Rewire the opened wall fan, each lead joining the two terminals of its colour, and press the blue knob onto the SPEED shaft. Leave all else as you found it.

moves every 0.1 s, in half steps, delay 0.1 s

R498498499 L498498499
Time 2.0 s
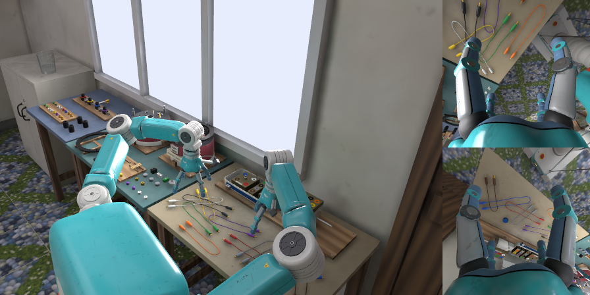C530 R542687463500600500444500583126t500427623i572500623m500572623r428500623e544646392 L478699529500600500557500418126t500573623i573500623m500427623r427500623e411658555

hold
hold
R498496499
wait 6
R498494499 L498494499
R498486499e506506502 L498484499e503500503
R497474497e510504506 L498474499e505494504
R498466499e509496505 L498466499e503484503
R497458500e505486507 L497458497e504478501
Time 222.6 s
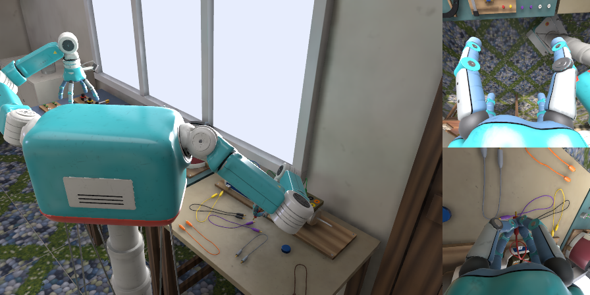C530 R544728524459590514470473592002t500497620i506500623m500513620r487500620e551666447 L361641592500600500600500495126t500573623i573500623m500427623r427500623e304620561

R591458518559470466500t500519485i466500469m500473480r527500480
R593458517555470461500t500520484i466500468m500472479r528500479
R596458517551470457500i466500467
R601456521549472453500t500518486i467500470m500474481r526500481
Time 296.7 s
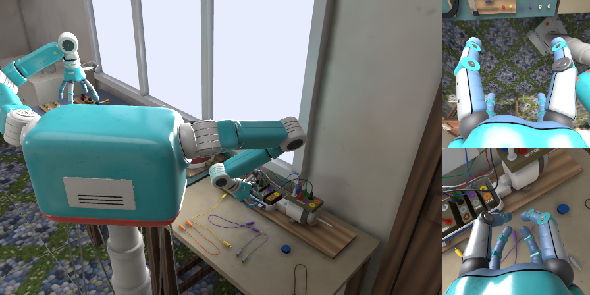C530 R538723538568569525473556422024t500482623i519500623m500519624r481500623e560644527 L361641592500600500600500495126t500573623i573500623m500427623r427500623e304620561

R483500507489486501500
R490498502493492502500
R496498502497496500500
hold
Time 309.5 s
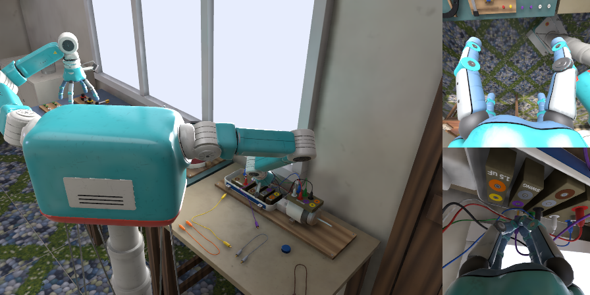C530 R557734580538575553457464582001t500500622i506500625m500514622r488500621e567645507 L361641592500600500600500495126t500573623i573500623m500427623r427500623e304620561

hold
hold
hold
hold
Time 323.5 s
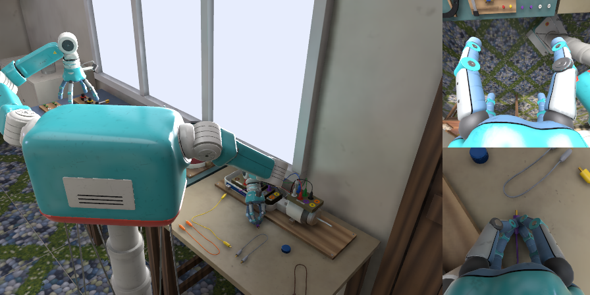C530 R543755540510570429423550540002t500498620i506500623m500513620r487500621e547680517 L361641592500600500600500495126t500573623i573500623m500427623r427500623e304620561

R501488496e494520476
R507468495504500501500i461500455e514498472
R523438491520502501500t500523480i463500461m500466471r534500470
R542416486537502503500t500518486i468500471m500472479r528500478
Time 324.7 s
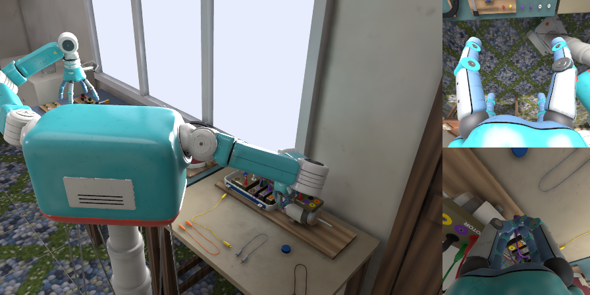C530 R568725533501600508423495564002t500498620i506500622m500514620r488500621e564648461 L361641592500600500600500495126t500573623i573500623m500427623r427500623e304620562

R575450475563504507500t500518486i469500472m500472480r528500479
R582446473564504508500t500520483i466500467m500470476r530500475
R579452482561504506500t500522480i463500462m500467471r533500470
R564476505550502504500t500525476i461500456m500464466r536500465
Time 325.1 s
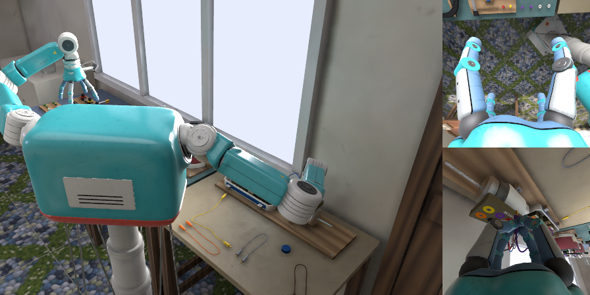C530 R584715530496586552426463556001t500498620i506500622m500514620r488500621e552654440 L361641592500600500600500495126t500573623i573500623m500427623r427500623e304620562

R542500528534502503500t500523480i463500462m500466471r533500470
R518512534517500502500t500518486i468500472m500472480r528500479
R503514527i469500472
R498508514
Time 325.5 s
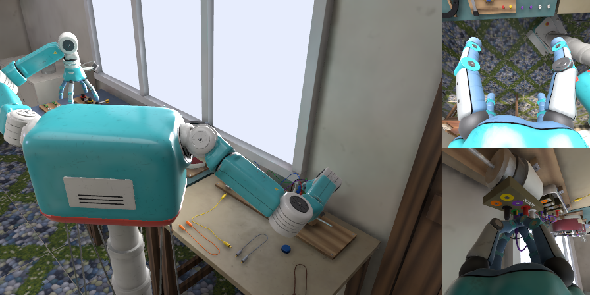C530 R590716536495576565427453550001t500498620i506500622m500514621r488500621e550663444 L361641592500600500600500495126t500573623i573500623m500427623r427500623e304620561

hold
hold
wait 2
R497504497501494496500
R496510499504490493500
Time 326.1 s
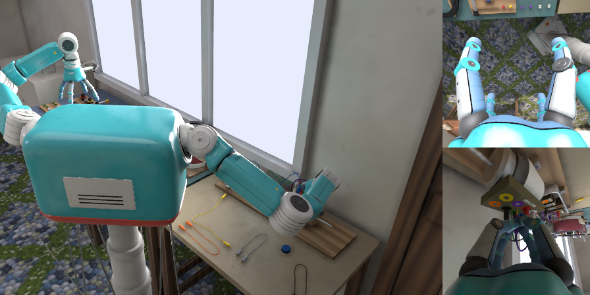C530 R590717537495576565427453550001t500498620i506500622m500514621r488500621e550663444 L361641592500600500600500495126t500573623i573500623m500427623r427500623e304620561

R497512500505492494500
R498512499
R498510499
R500508500
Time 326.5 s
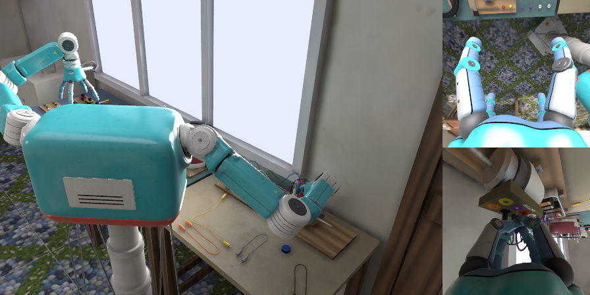C530 R589720536495575566423455545001t500498620i506500622m500514621r488500621e549666444 L361641592500600500600500495126t500573623i573500623m500427623r427500623e304620561

R501508498
R501508498
Rt500519484i467500469m500471477r529500476
Rt500521481i464500463m500467472r532500471
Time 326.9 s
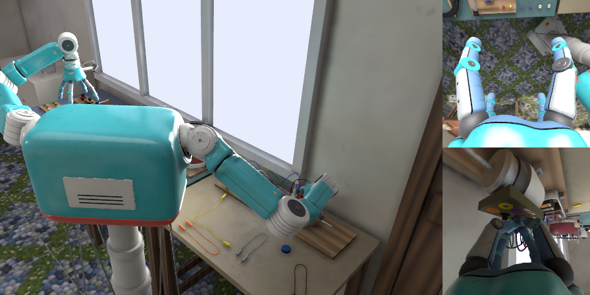C530 R589721537495574567423455545001t500499620i506500622m500514621r488500621e548667445 L361641592500600500600500495126t500573623i573500623m500427623r427500623e304620561

Rt500524478i462500458m500465468r535500467
Rt500525476i461500455m500464465r536500464
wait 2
R498502499498500499500
R498502499498498499500
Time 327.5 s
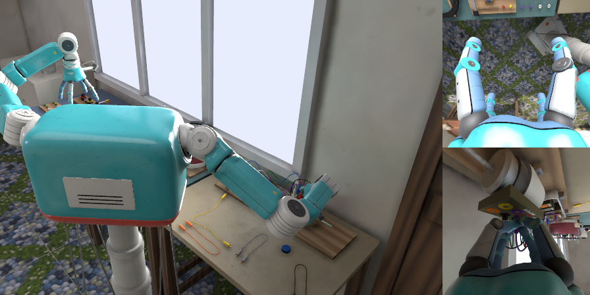C530 R589721537495574567423455545001t500499620i506500622m500514621r488500621e548667445 L361641592500600500600500495126t500573623i573500623m500427623r427500623e304620561

R501506498
R501512498
R498518499
R498520499
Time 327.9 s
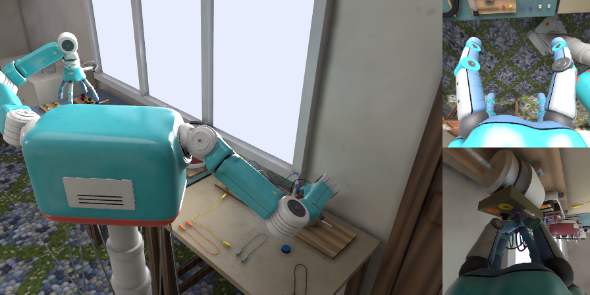C530 R589721537495574567422455544001t500499619i506500622m500514621r488500621e548667445 L361641592501600500600500495126t500573623i573500623m500427623r427500623e304620561

R500524497
R500528500
R500530500
R498526499t500524477i461500456
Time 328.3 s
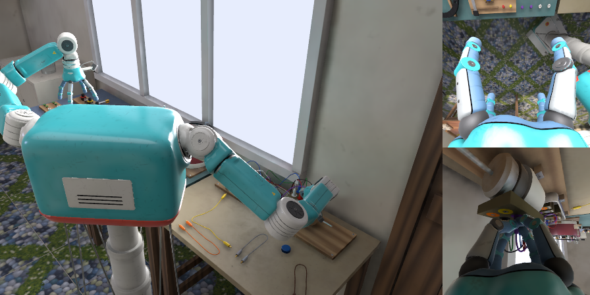C530 R589723537495574567422455544001t500499619i506500622m500514621r488500621e548669446 L361641592501600500600499495126t500573623i573500623m500427623r427500623e304620561

hold
hold
hold
R500514500
R500502500
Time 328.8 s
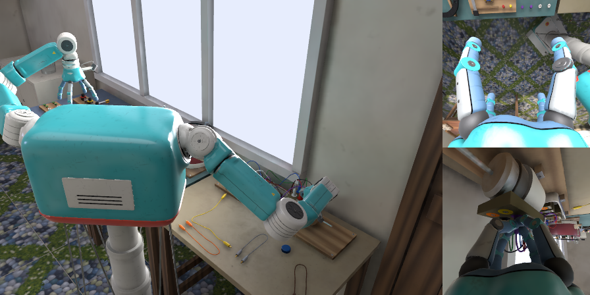C530 R589723537495574567422455544001t500499619i506500622m500514621r488500621e548669445 L361641592501600500600499495126t500573623i573500623m500427623r427500623e304620561

R500498500
R498494499
hold
Rt500518485i469500472m500472479r528500478
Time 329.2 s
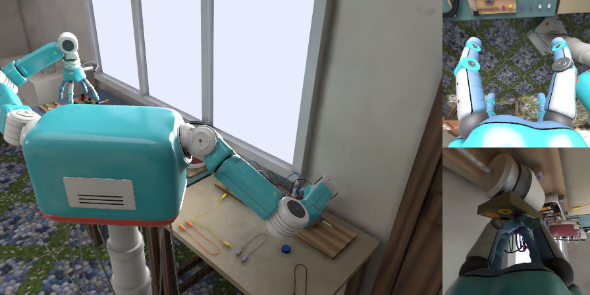C530 R589723537495575566422456544001t500499619i506500622m500514621r488500621e548668445 L361641592500600500600500495126t500573623i573500623m500427623r427500623e304620561

Rt500507495i487500492m500489494r511500494
R500496500t500499500i501500500m500501500r499500500
Rt500498500i502500500m500502500r498500500
Rt500497500i502500499m500503500r497500500
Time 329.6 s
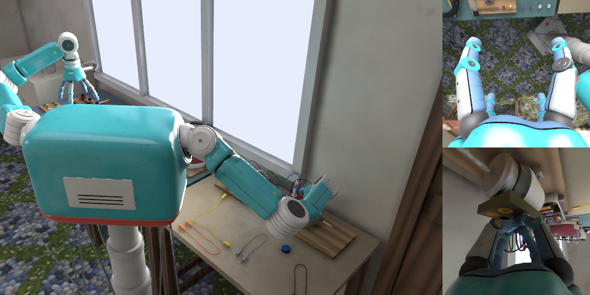C530 R589723537495575566422456544005t500497620i509500623m500516621r486500621e548668445 L361641592500600500600500495126t500573623i573500623m500427623r427500623e304620561

R500498500t500496500i502500499m500503500r496500500
Rt500489502i508500500m500507501r492500501
Rt500488503m500509502r491500502
Rt500490503m500506502r495500502
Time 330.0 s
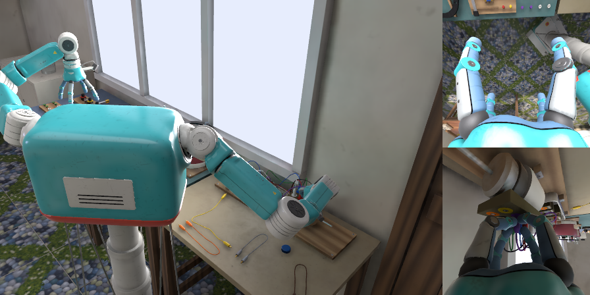C530 R589723537495575566422456544020t500488621i515500623m500522622r480500622e548668445 L361641592500600500600500495126t500573623i573500623m500427623r427500623e304620561

Rt500494501i504500500m500500501r500500501
Rt500497501m500496500r504500500
Rm500494500r504500500
hold
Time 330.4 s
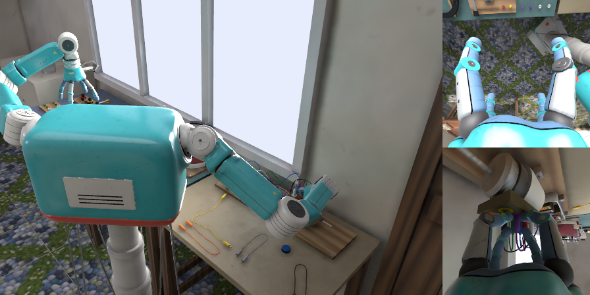C530 R589723537495575566422456544026t500482623i518500623m500521623r480500623e548668445 L361641592500600500600500495126t500573623i573500623m500427623r427500623e304620561

hold
Rm500499500
hold
R500496497
R499486489
R495476475498500499500
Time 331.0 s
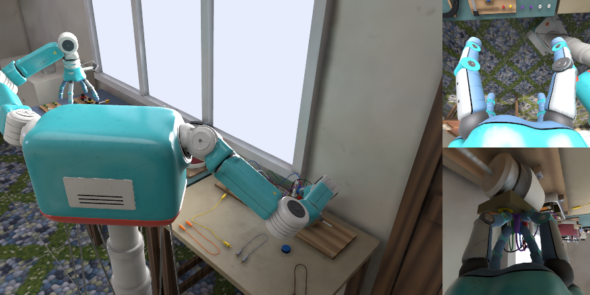C530 R589722536495575566422456544024t500482623i519500623m500519623r481500623e548667444 L361641592500600500600500495126t500573623i573500623m500427623r427500623e304620561

R473468458492498493500
R444468446486496485500
R414486449473494476500e466468441
R397510463462490470500t500497500i503500500m500503500r497500500e462502462
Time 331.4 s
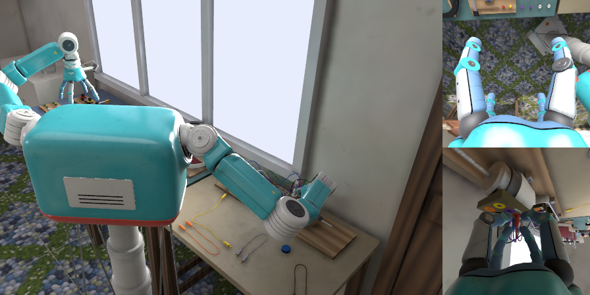C530 R581717527500580560418465546024t500482623i519500623m500519623r481500623e543659433 L361641592500600500600500495126t500573623i573500623m500427623r427500623e304620562

R393524476455488466500e479516487
R394530482449486464500e507514514
R400532485445484466500e530520542
R404532486445484468500e543532572
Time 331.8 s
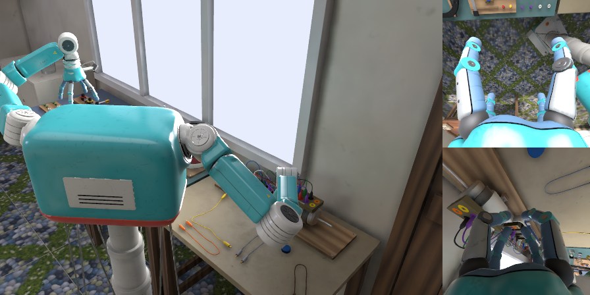C530 R558723521517594530410503543029t500479623i521500623m500521623r479500623e543663435 L361641592500600500600500495126t500573623i573500623m500427623r427500623e304620562

R405534487443484472500e544554599
R410532485443484474500e532570615
R427522487452488482500e513566598
R445514487464492490500
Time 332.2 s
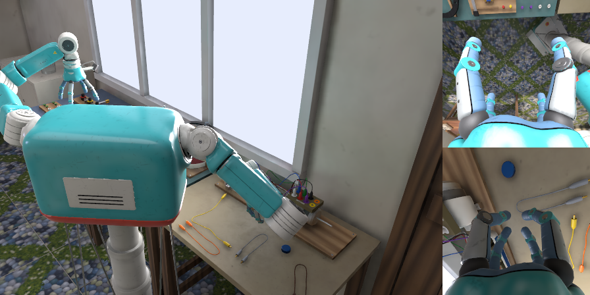C530 R539730517535593495410536525029t500479623i522500623m500522623r478500623e549676456 L361641592500600500600500495126t500573623i573500623m500427623r427500623e304620561

R452512488471494494500e506530569
R448512492474492496500e535500597
R451512492473494495500e553470631
R451516487470496495500e543466649
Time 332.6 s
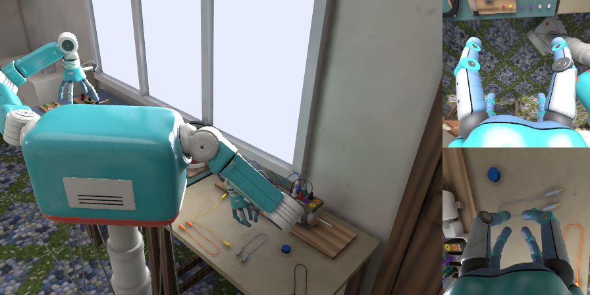C530 R529733515541588478411544512029t500479623i522500623m500522623r478500623e555677477 L361641592500600500600500495126t500573623i573500623m500427623r427500623e304620561

R448520484467496495500e515484645
R443522483467496495500e490502634
R441530483467494495500e465524610
R439550485464494498500e445544585
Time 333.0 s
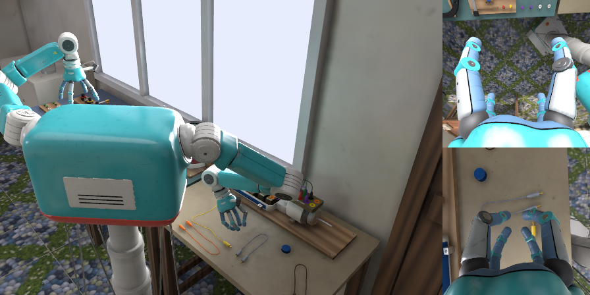C530 R518737512547579460414550498029t500479623i522500623m500522623r478500623e554677505 L361641592500600500600500495126t500573623i573500623m500427623r427500623e304620561

R450556488470496498500e447540565
R474544493e468518543
R493526496e489502522
R500512497e499498507
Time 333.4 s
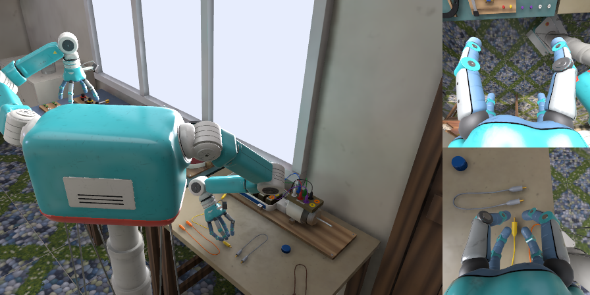C530 R510747510549570449415551487029t500479623i522500623m500522623r478500623e546682515 L361641592500600500600500495126t500573623i573500623m500427623r427500623e304620561

hold
hold
hold
hold
R500506503
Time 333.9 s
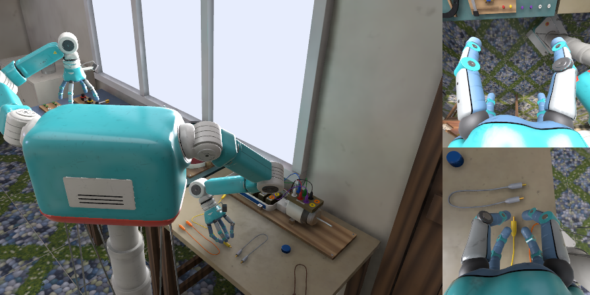C530 R510748510549571449414550488029t500479623i522500623m500522623r478500623e546682515 L361641592500600500600500495126t500573623i573500623m500427623r427500623e304620561

R500516506e495498515
R502526507499500502500e492496525
R502532507e489498528
R500526503e489500522
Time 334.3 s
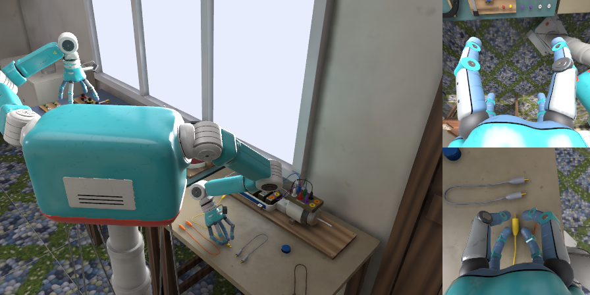C530 R510754511549571449414550487029t500479623i522500623m500522623r478500623e545682519 L361641592500600500600500495126t500573623i573500623m500427623r427500623e304620561

R499516502e493498515
Rt500505500i496500500m500498501r501500501
R501508498m500499502r500500502
Rt500505500i495500500m500505502r495500502
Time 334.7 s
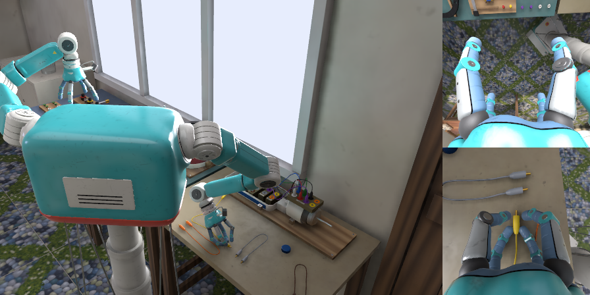C530 R510755512549571449414550487020t500482623i520500623m500515621r485500621e544681521 L361641592500600500600500495126t500573623i573500623m500427623r427500623e304620561

Rt500505500i495500500
Rt500505500i495500500
Rt500505500i495500500
Rt500505500i495500500r494500503
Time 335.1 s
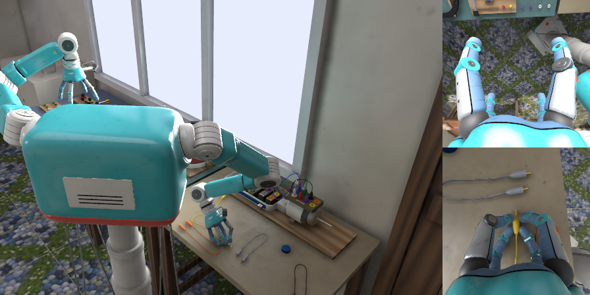C530 R510755512549571449414550487014t500488623i514500623m500515621r485500620e544681521 L361641592500600500600500495126t500573623i573500623m500427623r427500623e304620561

Rt500505500i495500500
Rt500505500i495500500
Rt500506500i495500500
Rt500505500i494500500
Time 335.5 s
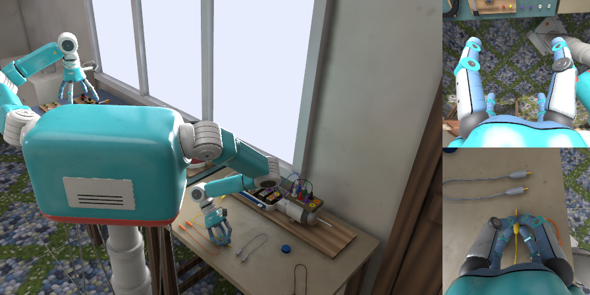C530 R510755512549571449414550487009t500493624i509500624m500515621r485500620e544681521 L361641592500600500600500495126t500573623i573500623m500427623r427500623e304620561

Rt500500499i494500500
Rt500508495i490500494m500497499r503500499
Rt500522485i472500478m500479488r521500488
Rt500531473i462500458m500466472r534500472
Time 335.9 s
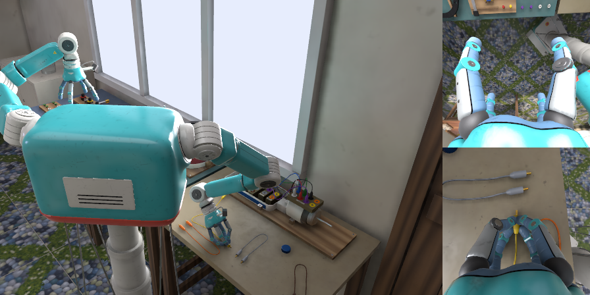C530 R510756512549571449414550487006t500495623i507500624m500514620r486500620e544681521 L361641592500600500600500495126t500573623i573500623m500427623r427500623e304620561

Rt500532469i460500452m500463466r536500467
Rt500531470i460500453m500464467
Rt500530471
Rt500530472i461500454
hold
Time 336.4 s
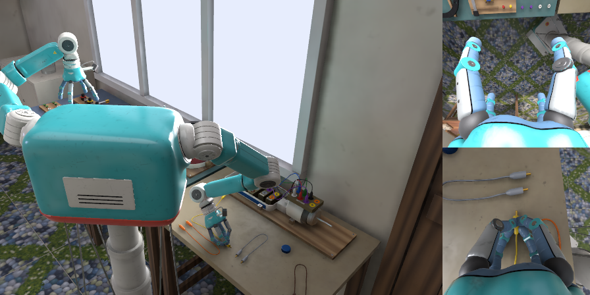C530 R510755512549570448414550487003t500497622i506500623m500514620r487500620e544681521 L361641592500600500600500495126t500573623i573500623m500427623r427500623e304620561

hold
R501488498e505488510
R506470502506502500500e513472522
R520444520518510492500t500526476i462500459m500466470r533500471e526446528
R534426540533518483500t500522482i467500469m500471478r527500479e537430524
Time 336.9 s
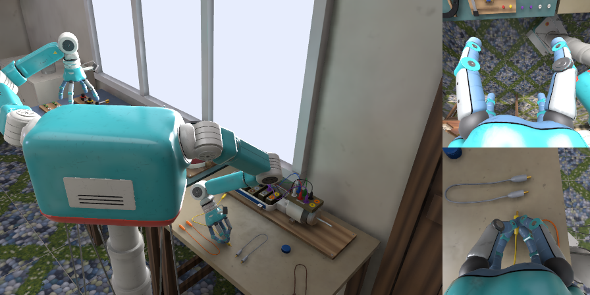C530 R512750514549572451415553493002t500499621i506500622m500514620r487500620e547675525 L361641592500600500600500495126t500573623i573500623m500427623r427500623e304620562

R546432553547526477500t500521483i468500471m500473480r525500481e540430508
R552448559553530475500
R554460560557532478500
R551468557557534480500
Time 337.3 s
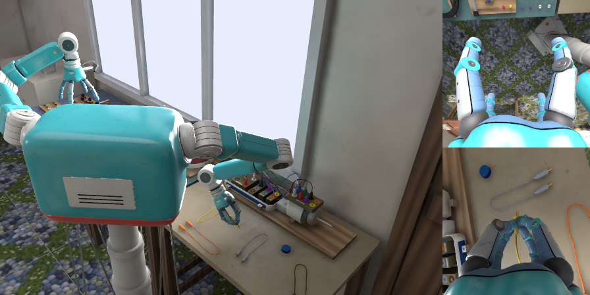C530 R523738526554579469428562531002t500499621i506500623m500514620r487500620e555662525 L361641592500600500600500495126t500573623i573500623m500427623r427500623e304620561

R548474555558536484500
R546476553560536486500
R546478553560534489500
R548480555561536494500
